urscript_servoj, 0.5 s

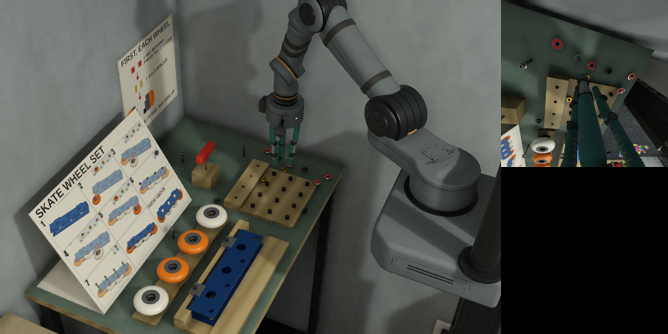R joints 29 -2 54 108 -5 22 -1, 517 -236 56, -1 1 -100, -53 -85 0, 33. Torso joints 913. Base. Camera -27 1135 1304, 32 -68 -66, -90 -43 1
servoj([0.5029, -0.0339, 0.9381, 1.8822, -0.0839, 0.3806, -0.0156])
rq_move(190)
set_torso([0.913])
set_base([0.000, 0.000, 0.0000])

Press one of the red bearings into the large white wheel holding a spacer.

servoj([0.5376, 0.0205, 1.0260, 1.8178, -0.0827, 0.3451, 0.0671])
